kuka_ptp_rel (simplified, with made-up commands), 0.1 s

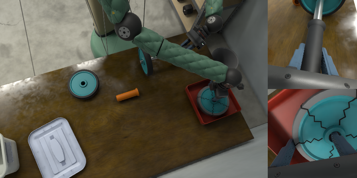R joints 43 -1 -44 50 28 -84 155, 895 42 31, 1 0 -100, 85 -53 0, 79. L joints 18 34 -47 97 -93 56 -95, 620 40 76, -4 -83 -56, -90 28 -34, 34. Torso joints 901. Base. Camera 891 -505 1039, -24 20 -95, 58 81 2

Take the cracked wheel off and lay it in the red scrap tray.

R: PTP_REL {A1 0.03, A2 -0.03, A3 0.01, A4 -0.10, A5 0.01, A6 0.03, A7 -0.03}
R: GRIP(84.5)
L: GRIP(23.7)
